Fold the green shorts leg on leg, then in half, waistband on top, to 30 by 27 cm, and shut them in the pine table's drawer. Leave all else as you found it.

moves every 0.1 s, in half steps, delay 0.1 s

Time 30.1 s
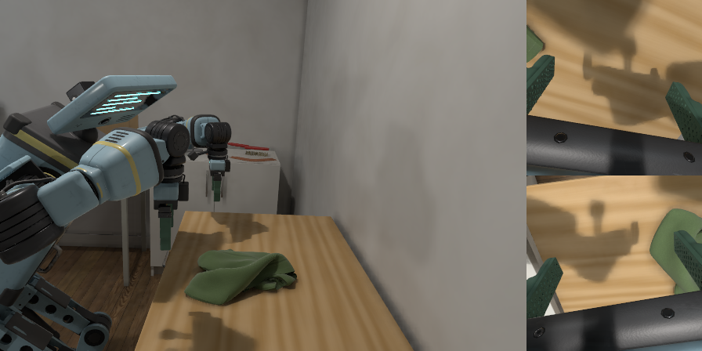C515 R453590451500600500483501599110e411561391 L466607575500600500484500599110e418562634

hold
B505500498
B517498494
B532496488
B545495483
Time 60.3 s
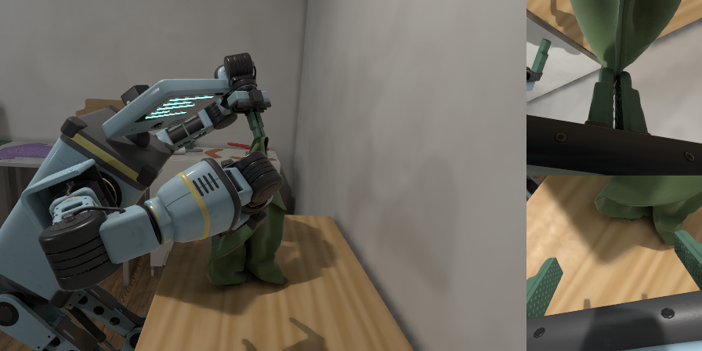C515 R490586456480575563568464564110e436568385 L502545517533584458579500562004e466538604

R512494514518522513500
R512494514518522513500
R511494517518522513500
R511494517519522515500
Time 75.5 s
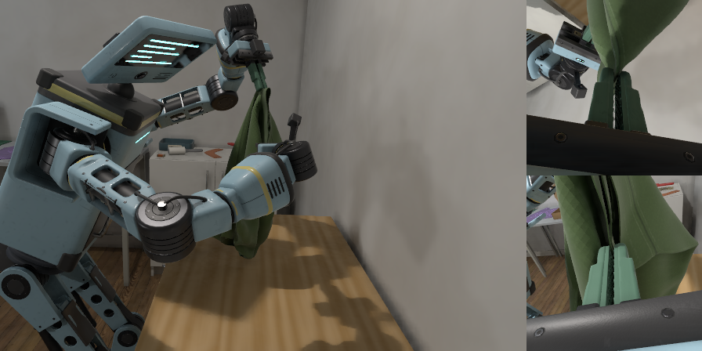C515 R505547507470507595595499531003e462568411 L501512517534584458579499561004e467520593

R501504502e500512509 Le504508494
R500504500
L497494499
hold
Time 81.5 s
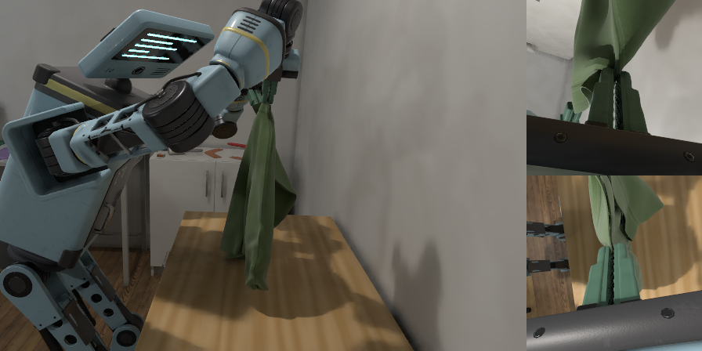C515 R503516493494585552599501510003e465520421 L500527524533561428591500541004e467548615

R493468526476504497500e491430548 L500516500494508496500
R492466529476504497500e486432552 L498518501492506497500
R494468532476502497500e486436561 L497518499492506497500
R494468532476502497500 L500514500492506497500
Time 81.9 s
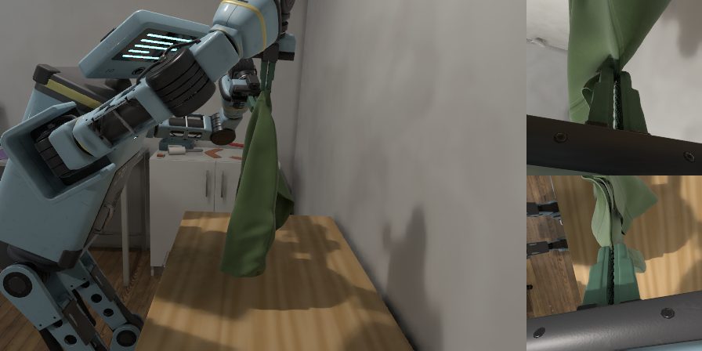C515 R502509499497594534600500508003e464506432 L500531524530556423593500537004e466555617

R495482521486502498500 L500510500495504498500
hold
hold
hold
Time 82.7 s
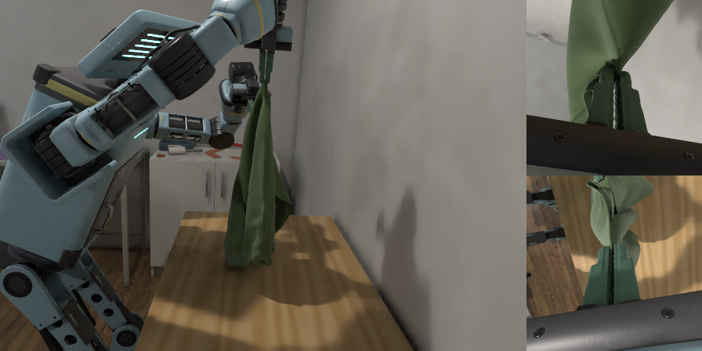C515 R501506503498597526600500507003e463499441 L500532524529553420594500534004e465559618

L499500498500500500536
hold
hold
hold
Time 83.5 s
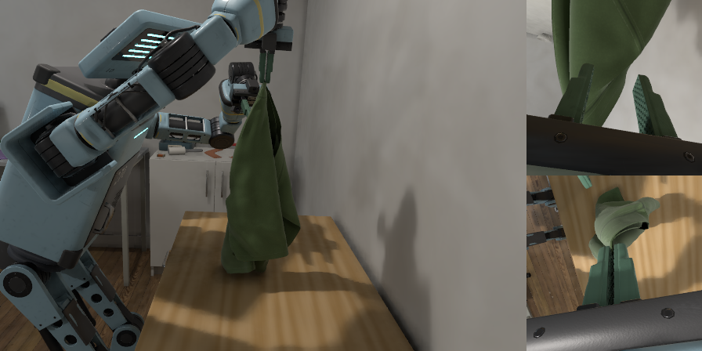C515 R501506502498597526600500507003e463499441 L500532524529553420594500534040e465559618

L484468540500500500522
L482470548
L485486546500502500526
L492508545499506498500
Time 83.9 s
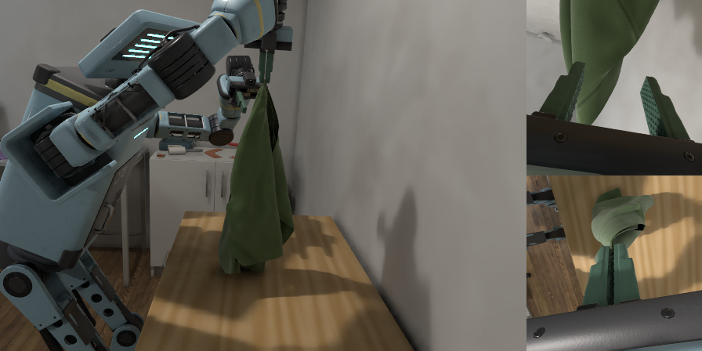C515 R501506502498597526600500507003e463499441 L497527532529553420594500534063e464556622

L498528544497508499506
L500544543497508499500
L500556538497508499506
L500564531500508500500
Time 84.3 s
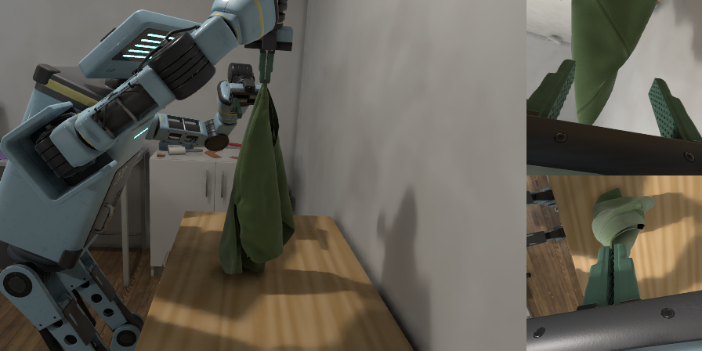C515 R501506502498597526600500507003e463499441 L496534542525551418596500529079e459563629

L503566523500508500500
L505562513497506499500
L503560505497506499505
L503558501498506501500
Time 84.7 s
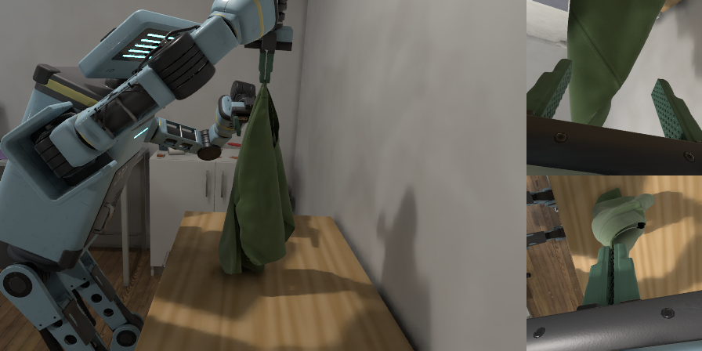C515 R501506502498597526600500507003e463499441 L497548546521550416597500524084e452574634

L502558499498506501500
L504558498497506499500
L503560496499506498504
L502562495500506500500
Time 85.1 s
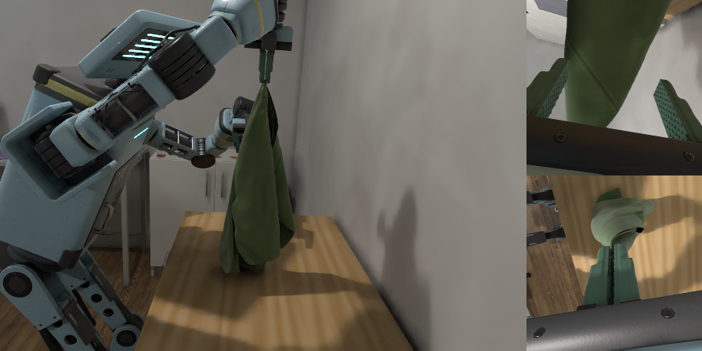C515 R501506502498597526600500507003e463499441 L497561546517548414598500519088e447583635

L502562495498506501500
L503564492
L502564490497504499500
L500542491
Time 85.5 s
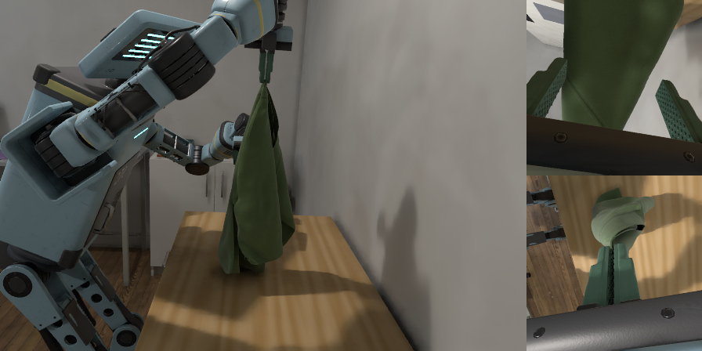C515 R501506502498597526600500507003e463499441 L498575544514547413599500516088e442590634

L500516496500502500503
hold
hold
hold
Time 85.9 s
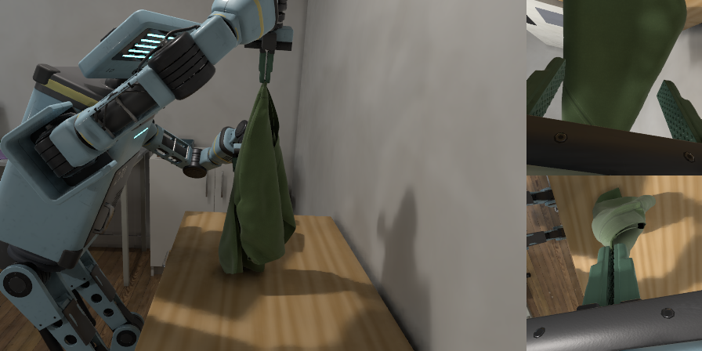C515 R501506502498597526600500507003e463499441 L498579543513547413599500514091e440593633

hold
hold
hold
hold
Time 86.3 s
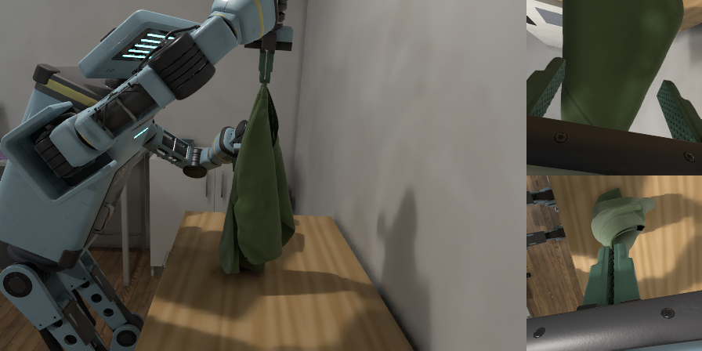C515 R501506502498597526600500507003e463499441 L498579543513547413599500514091e440593633

hold
hold
hold
hold
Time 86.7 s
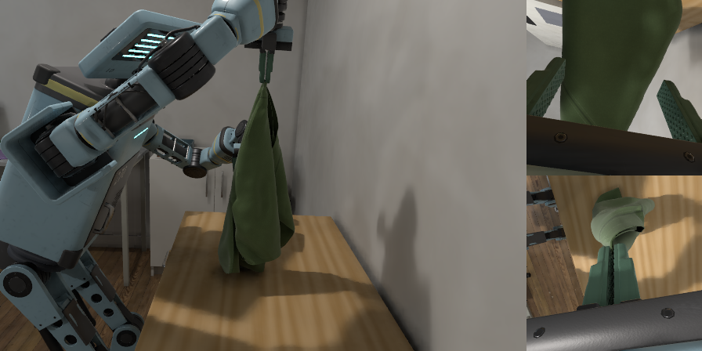C515 R501506502498597526600500507003e463499441 L498579543513547413599500514091e440593633

hold
hold
hold
hold
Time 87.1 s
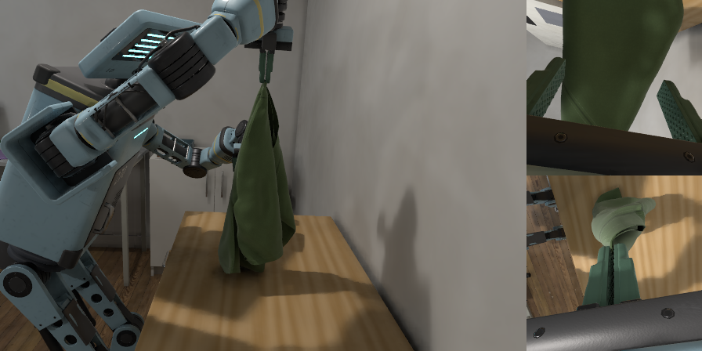C515 R501506502498597526600500507003e463499441 L498579543513547413599500514091e440593633

hold
hold
hold
hold
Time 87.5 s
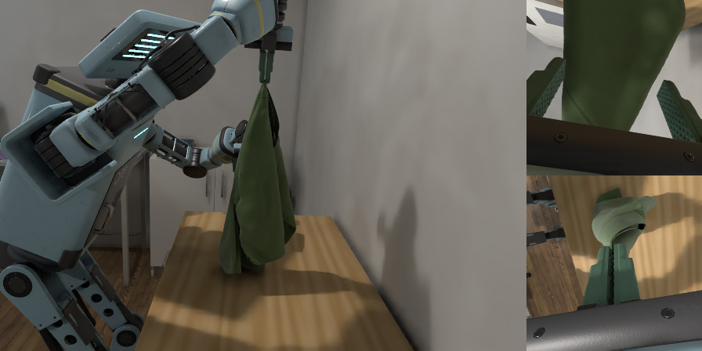C515 R501506502498597526600500507003e463499441 L498579543513547413599500514091e440593633

hold
hold
hold
hold
hold
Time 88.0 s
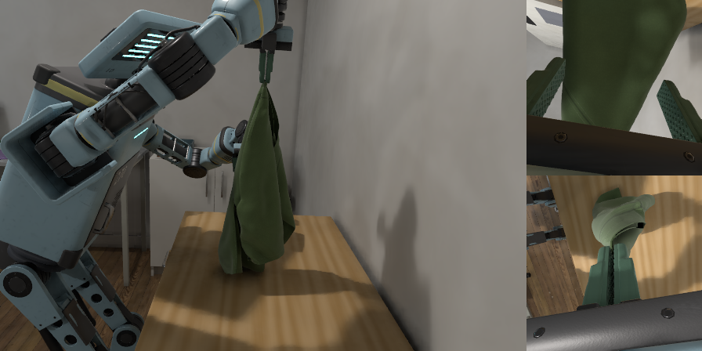C515 R501506502498597526600500507003e463499441 L498579543513547413599500514091e440593633

hold
hold
hold
hold
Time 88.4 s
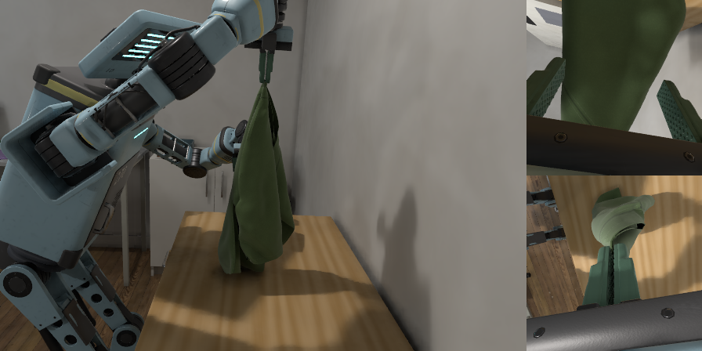C515 R501506502498597526600500507003e463499441 L498579543513547413599500514091e440593633

hold
hold
hold
hold
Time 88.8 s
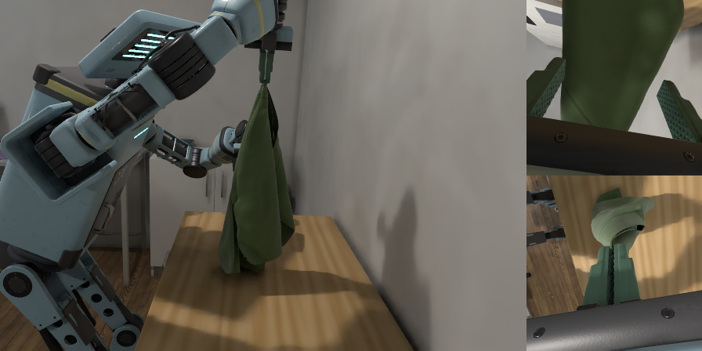C515 R501506502498597526600500507003e463499441 L498579543513547413599500514091e440593633

hold
hold
hold
hold
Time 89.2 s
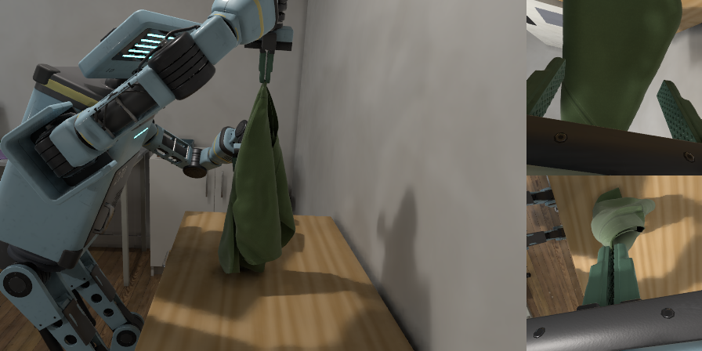C515 R501506502498597526600500507003e463499441 L498579543513547413599500514091e440593633

hold
hold
hold
hold
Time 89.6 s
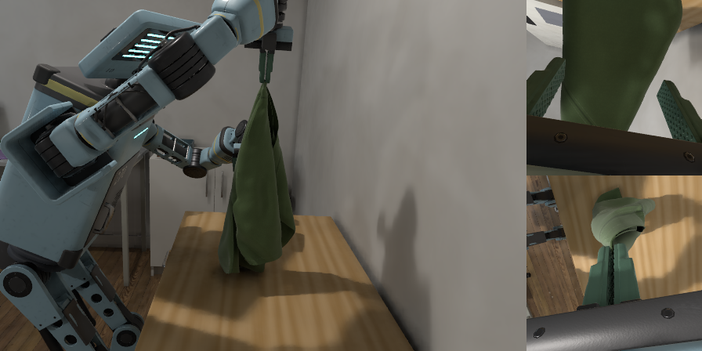C515 R501506502498597526600500507003e463499441 L498579543513547413599500514091e440593633

hold
hold
hold
hold
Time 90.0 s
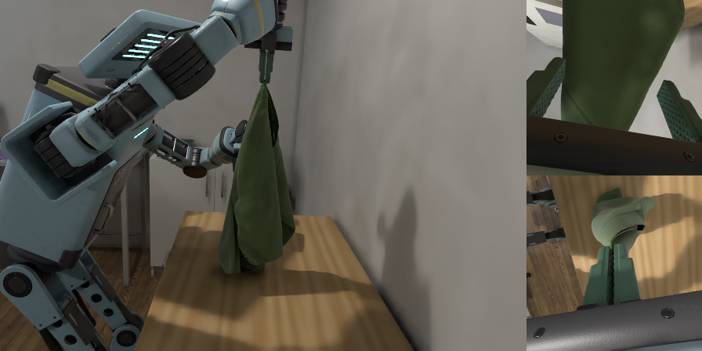C515 R501506502498597526600500507003e463499441 L498579543513547413599500514091e440593633

hold
hold
hold
hold
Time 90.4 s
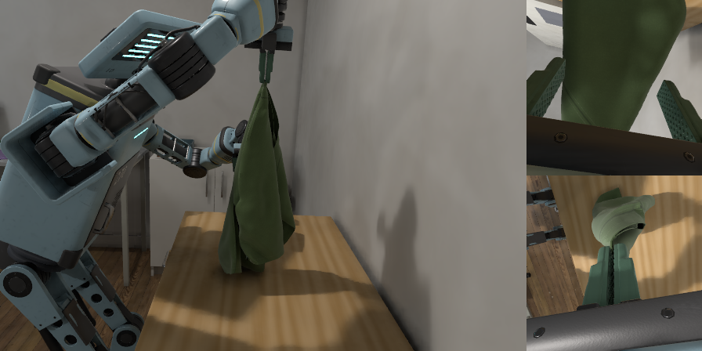C515 R501506502498597526600500507003e463499441 L498579543513547413599500514091e440593633

hold
hold
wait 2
R502498499495492494500
R505500497490482489500
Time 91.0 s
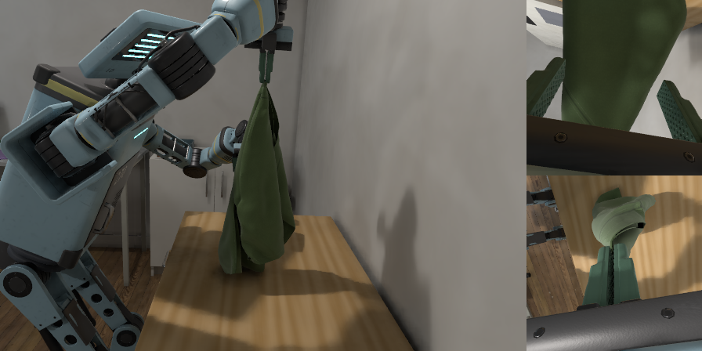C515 R501506502498597526600500507003e463499441 L498579543513547413599500514091e440593633

R505500497489480488500
R505500497490480485500
R504498495490480485500
R504498495489480488500
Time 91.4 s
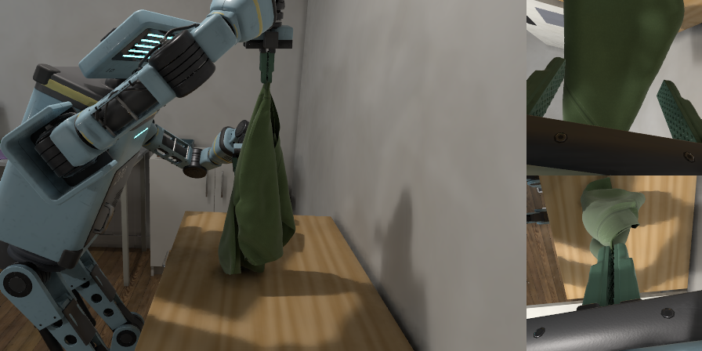C515 R503506502504598519597491522003e462498442 L498579543513547413599500514091e440593633

R507500496488478486500
R508500498490478485500e490486498
R505496497490480485500e484480495
R504494495490480485500
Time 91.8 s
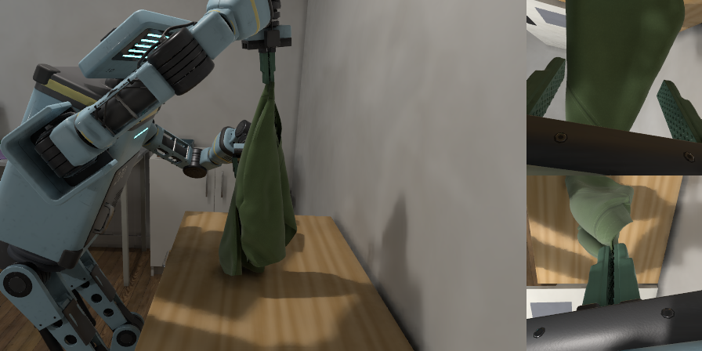C515 R504506501512598512591484538003e461497443 L498579543513547413599500514091e440593633

R505498497491480487500
R507500496489480488500
R505498497488480486500
R505498497490480485500
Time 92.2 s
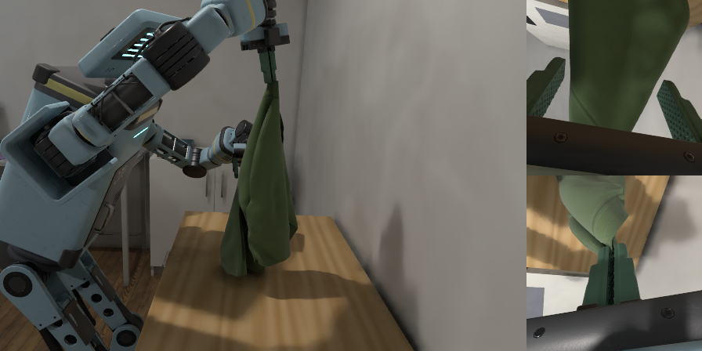C515 R505506500521597507582478553003e460495442 L498579543513547413599500514091e440593633

R506498499490480485500
R506498499489480488500
R506496499489480488500
R505496497490480485500
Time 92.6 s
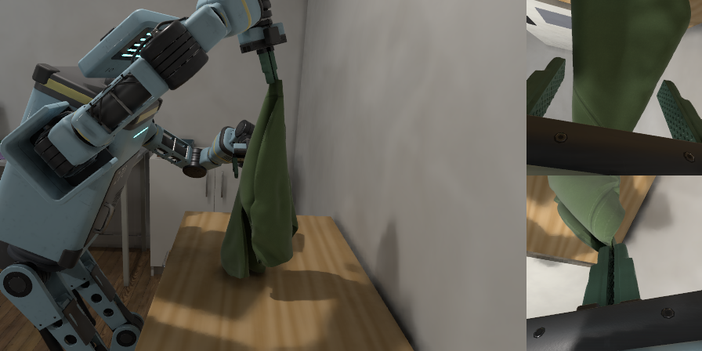C515 R507506500531595503570475567003e459495441 L498579543513547413599500514091e440593633

R505498497490480485500
R505498497489478488500
R506498499489478488500
R507498501490480485500e492496488
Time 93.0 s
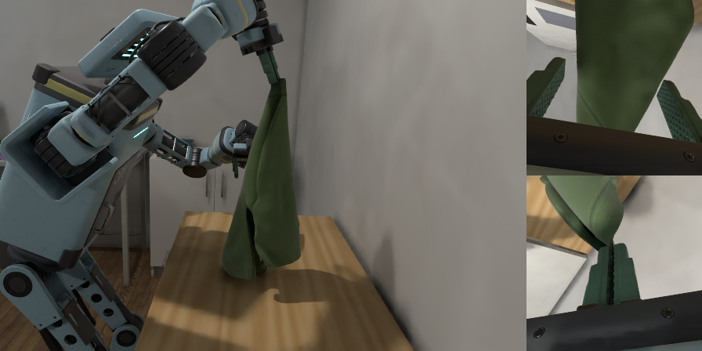C515 R508505500540591501556474579003e459495438 L498579543513547413599500514091e440593633

R506498499490480485500
R505496497488480486500
R504496500488480486500
R505496502490480485500
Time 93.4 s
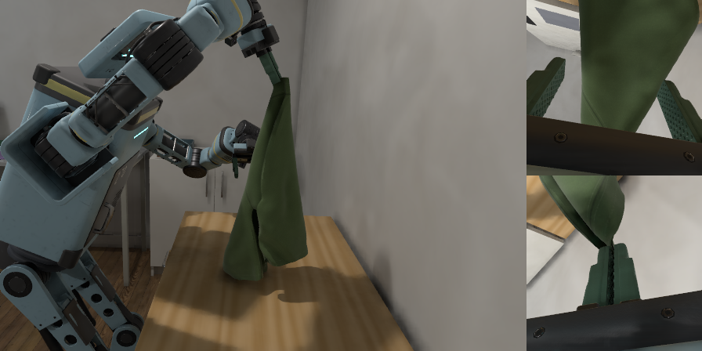C515 R510505499550587501540476589003e457495436 L498579543513547413599500514091e440593633

R506496499491480487500
R506496499491480487500e504512487
R504498500488480486500
R505498502488478486500
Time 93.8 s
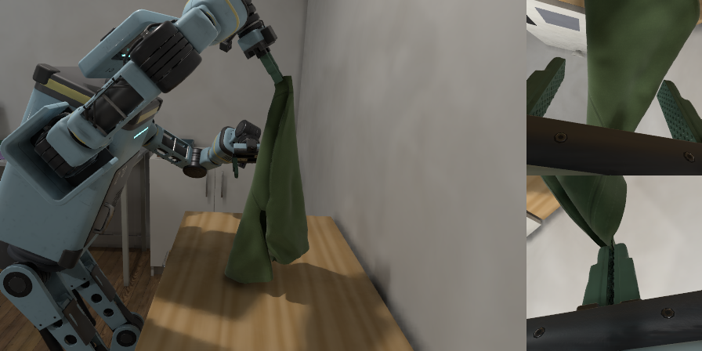C515 R511505499558581503523479595003e457496433 L498579543513547413599500514091e440593633

R505496502490478485500
R504496500490480485500
R504496500490480485500
R506496499489480488500
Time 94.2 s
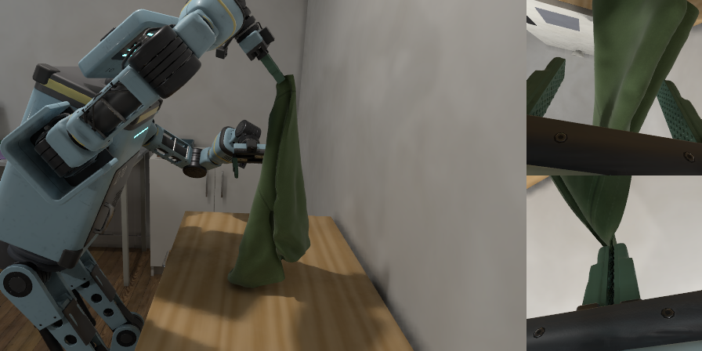C515 R512504500566575507505486599003e457498429 L498579543513547413599500514091e440593633

R505498502489480488500
R505498502490480485500
R504496500490480485500
R504496500491480487500
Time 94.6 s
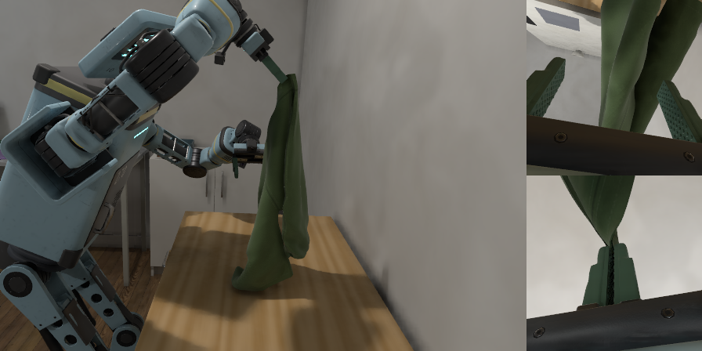C515 R514504500572568512489495599003e457500426 L498579543513547413599500514091e440593633

R503498501494488492500
hold
R498498501
hold
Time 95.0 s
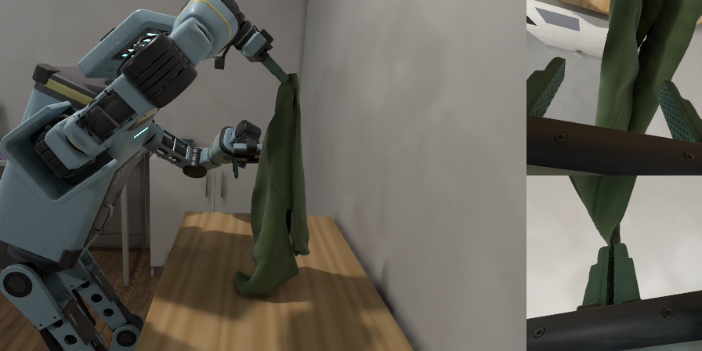C515 R514504500575564515480500598003e457502424 L498579543513547413599500514091e440593633

hold
hold
hold
hold
